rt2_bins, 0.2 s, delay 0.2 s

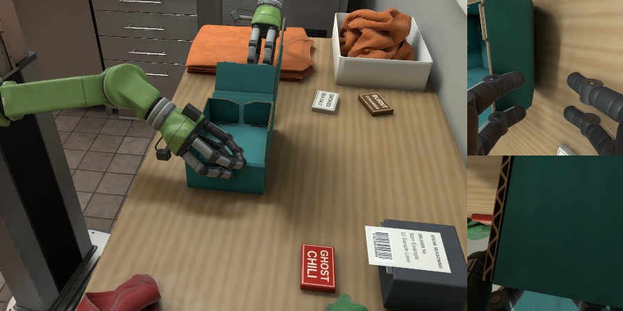R 524 -106 67, 87 -10 -48, 4 99 -14, 4, tips 18 -3 144, 18 17 143, -18 3 147, -18 -6 149. L 487 237 88, 3 -68 -73, -9 72 -68, 38, tips 19 28 147, 18 -27 147, -18 -27 146, -18 27 147. Base. Camera 709 -727 613, -22 75 -63, 96 28 0

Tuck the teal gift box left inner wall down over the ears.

0 128 128 128 128 128 128 255 128 128 128 128 128 128 128 128 128 128 128 128 131 107 134 129 129 127 178 128 128 128 128 128 128 128 128 128 128 128 128 128 128 128
